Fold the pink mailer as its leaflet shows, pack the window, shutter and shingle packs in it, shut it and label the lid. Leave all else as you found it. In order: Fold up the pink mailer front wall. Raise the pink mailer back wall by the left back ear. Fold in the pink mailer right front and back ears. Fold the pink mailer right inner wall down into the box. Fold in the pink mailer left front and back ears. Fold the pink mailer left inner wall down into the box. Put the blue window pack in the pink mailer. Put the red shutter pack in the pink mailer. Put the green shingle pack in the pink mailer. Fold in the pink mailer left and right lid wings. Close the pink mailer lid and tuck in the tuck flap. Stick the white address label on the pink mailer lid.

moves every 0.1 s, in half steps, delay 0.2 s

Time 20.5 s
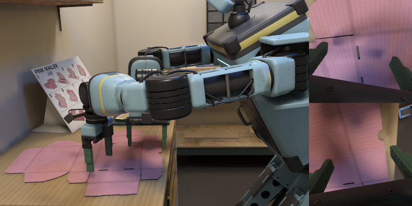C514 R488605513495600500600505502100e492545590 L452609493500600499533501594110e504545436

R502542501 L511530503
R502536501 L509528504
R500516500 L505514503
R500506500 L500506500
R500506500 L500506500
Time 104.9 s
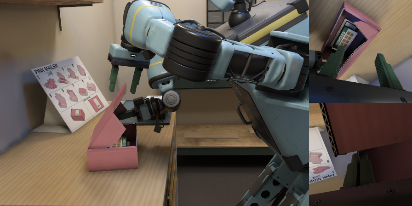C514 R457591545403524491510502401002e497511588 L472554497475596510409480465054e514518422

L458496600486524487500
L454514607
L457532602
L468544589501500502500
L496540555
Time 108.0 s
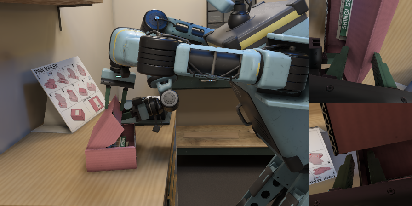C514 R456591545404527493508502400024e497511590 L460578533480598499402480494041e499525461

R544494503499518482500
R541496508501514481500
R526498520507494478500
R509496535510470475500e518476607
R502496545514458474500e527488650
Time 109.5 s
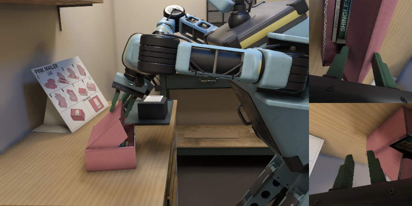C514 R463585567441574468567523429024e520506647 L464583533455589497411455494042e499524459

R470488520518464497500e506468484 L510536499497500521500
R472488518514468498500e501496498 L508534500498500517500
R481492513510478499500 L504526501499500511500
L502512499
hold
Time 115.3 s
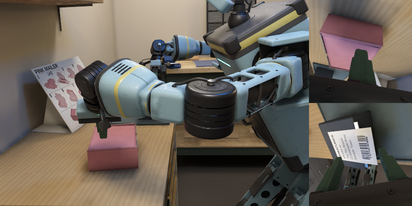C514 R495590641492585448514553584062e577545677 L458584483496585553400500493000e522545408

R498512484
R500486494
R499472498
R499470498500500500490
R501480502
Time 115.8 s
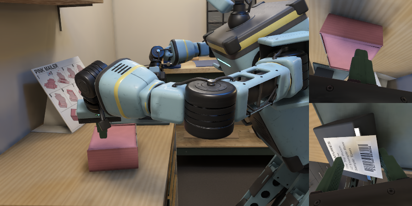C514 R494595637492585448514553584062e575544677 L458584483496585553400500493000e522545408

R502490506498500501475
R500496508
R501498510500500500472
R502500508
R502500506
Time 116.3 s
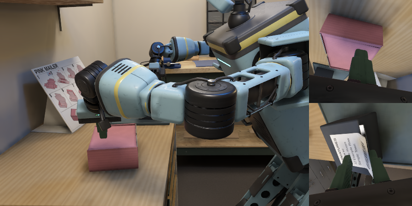C514 R494591639492584447514553583017e575544677 L458584483496585553400500493000e522545408

hold
hold
R500502500500500500490
hold
R499498498
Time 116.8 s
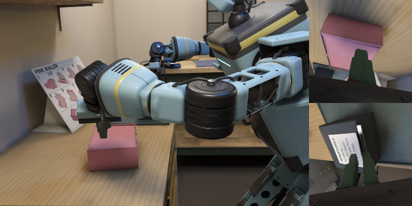C514 R494591639492585447514553583004e576544677 L458584483496585553400500493000e522545408

R500480492e493506498
R498456484
R496432470
R495416464
R496406468
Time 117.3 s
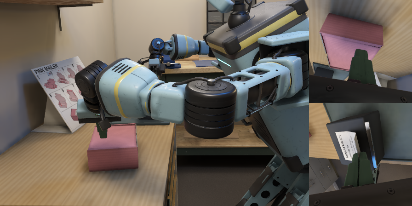C514 R493582636492585447514553583000e574544677 L458584483496585553400500493000e522545408

R498408476
R498442486
R498480494
hold
hold
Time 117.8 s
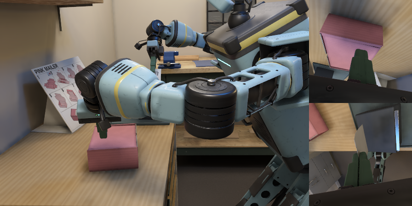C514 R492565631491585447514553583000e570540677 L458584483496585553400500493000e522545408

hold
hold
hold
hold
R485504452500516500500 L492502531
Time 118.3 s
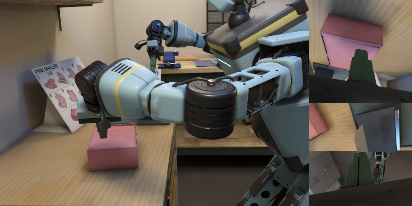C514 R492565631491584447514554583000e570540677 L458584483496585553400500493000e522545408

R469506407498534501500 L481504563
R462506386496540501500 L477506578
R460506388496542501500 L477504576e456494553
R462506388497542503500 L481504575
R462506388497542503500 L481504569
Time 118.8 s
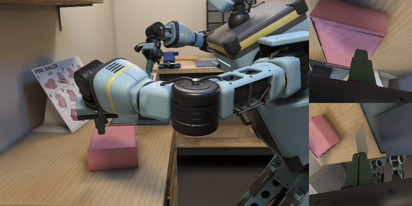C514 R485566609477584450535555576000e562536676 L454584498496585553400500493000e514545418

R462506388495542503500 L487502545
R460506388495542503500e405452461
R460504388497542505500e392442444
R462502388497542505500e386442427 L501500498500500500500
R462504388497540505500e383446409
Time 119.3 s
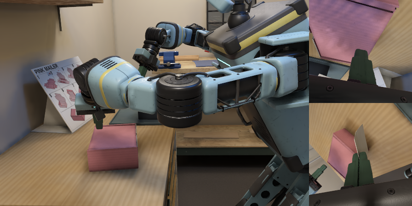C514 R476568582460582458557558558000e545528671 L451585508496585553400500493000e509545425

R461504390497540505500e385454394
R461504390497540505500e394460379
R463504392497540505500e405468368
R463504392497540505500e418478360
R463502392497540505500e433484354
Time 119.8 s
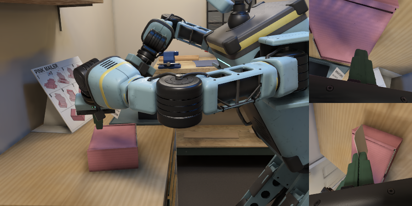C514 R466570552445580474572561533000e515514645 L451585507496585553400500493000e509545425

R466506393499540504500e447492346
R470504400499536504500
R481502437499522504500
hold
hold
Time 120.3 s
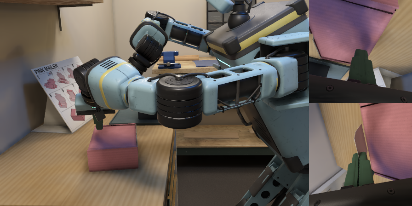C514 R457571524436577495577564506000e497511603 L451585507496585553400500493000e509545425

R499500504500500500500
hold
hold
hold
hold
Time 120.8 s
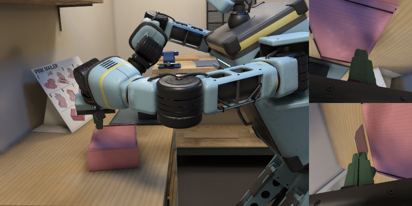C514 R457571524436577495577564505000e497511602 L451585507496585553400500493000e509545425

hold
R501498502
hold
hold
hold
R502528499
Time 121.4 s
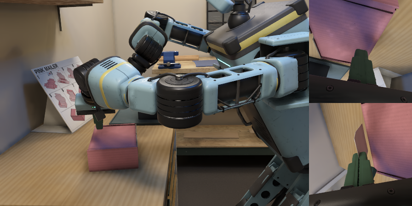C514 R457570524436577495577564505000e497511603 L451585507496585553400500493000e509545425

R508554498 L499502502
R523556500 L497510521
R535544501 L497516542
R536544503 L498520554
R530548503 L496520555
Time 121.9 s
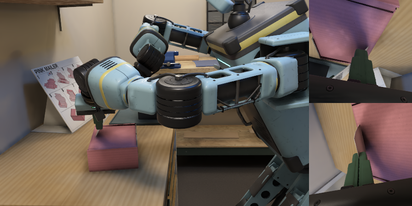C514 R459579524436577495577564506000e496515602 L451586509496585553400500493000e509545426

R521548501e494520491 L495520553
R513544501e495518489 L494520549
R506528500 L496524532
R502510501 L501528512
L500526500
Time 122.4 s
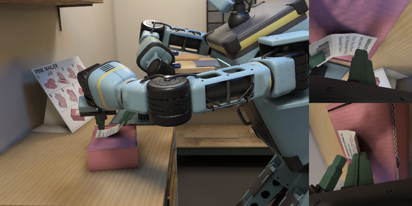C514 R467592525436577495577564506000e494521599 L450592524496585553400500493000e503548438

L499526498
L500516500
hold
L500514500
hold
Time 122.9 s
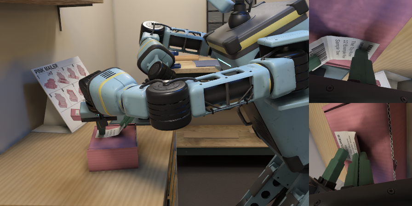C514 R467592525436577495576564506000e494521600 L450596525496585553400499493000e504550438

hold
R496496501500500500516
R496490501
R511474501
R527460509499500498509
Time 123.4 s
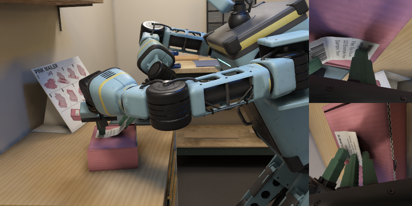C514 R467591525436577495576564506016e494521600 L450596525496585553400499493000e504550438

R525454539497498488500
R510456576494494477511 L504510499
R488470603490490470500e541492646 L523494502
R472484615488488464512e554504651 L544478503
R467490616488488462500 L544482503
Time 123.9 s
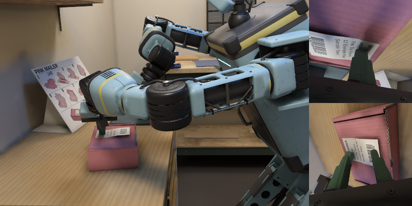C514 R471581536445583491583556506036e497516612 L451596525496585553400499493000e504550437

R467490616488488464512 L533504502
R467492616488488464500 L519524501
R467492610489488466500 L509526502
R481494569492492479500 L502516499
R493498522498496492500 L506508498e499496498
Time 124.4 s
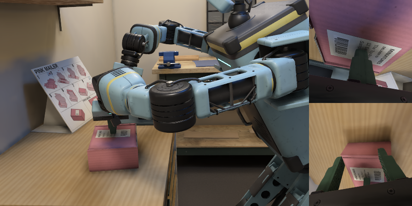C514 R461578567477594476596527511060e513521645 L459596525496585553400500493000e506550433

L525492502
L546476502
L545482505
L532506504
R500502500 L517526502
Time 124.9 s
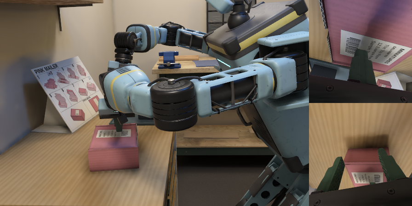C514 R460577573483595474597521513060e515524650 L467593526496585553400500493000e507548429

L506526498
L502518499
hold
hold
hold
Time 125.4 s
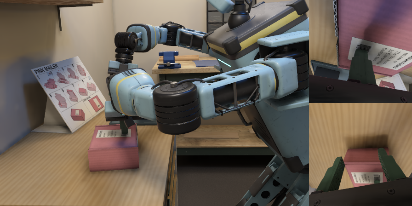C514 R460578573483595474597521513060e515524650 L469596526496585553400499493000e508549428

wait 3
R498500499e499494498
Re499490496
hold
hold
L501464487496500499510
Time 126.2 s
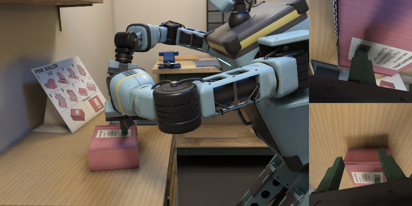C514 R460578573483595474597521513060e515523649 L469596526496584553400499493000e508549428

L500422469494498500517
L499420432489496505500
L501458392483494507518
L497478372479494508500e550466429
L496482369480494509515
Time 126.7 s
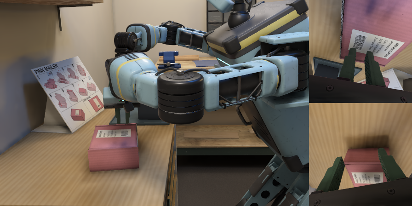C514 R460578573483595474597521513060e515523649 L469583512492588546401496490031e512541420

L497482371480494509500
L499482370479494508515
L499484370479494508500
R500502500 L499486378479494508500e558484454
L499490424487496506500
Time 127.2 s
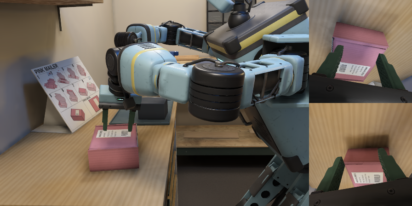C514 R460578573483595474597521513060e515523649 L468579480483594530402486487060e525536406

L499496473
hold
hold
hold
hold
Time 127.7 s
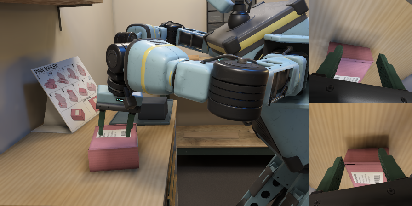C514 R460578573483595474597521513060e515523649 L468577467479595522403482486060e533534399

hold
hold
hold
hold
hold
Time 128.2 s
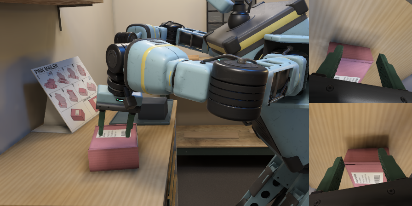C514 R460578573483595474597521513060e515523649 L468577467479595522403482485060e533534399

hold
hold
hold
hold
hold
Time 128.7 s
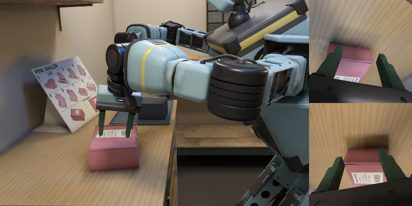C514 R460578573483595474597521513060e515523649 L468577467479595522403482485060e533534399

done
